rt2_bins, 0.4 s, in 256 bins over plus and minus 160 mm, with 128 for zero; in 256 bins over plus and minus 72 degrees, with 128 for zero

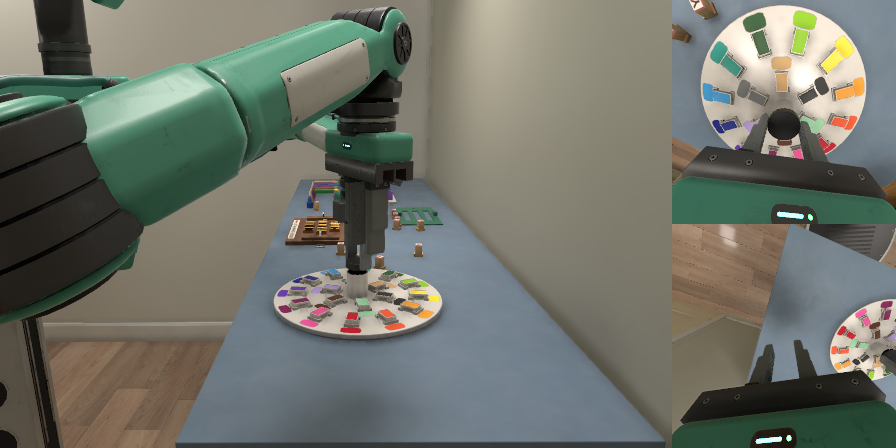R 389 -442 225, -1 0 -100, -14 99 0, 29. L 509 -127 87, -1 0 -100, 11 -99 0, 45. Base. Camera 172 -950 387, 33 91 -25, 94 -34 -1

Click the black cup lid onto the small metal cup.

0 128 128 128 128 128 128 187 128 129 127 128 128 128 170 128 128 128
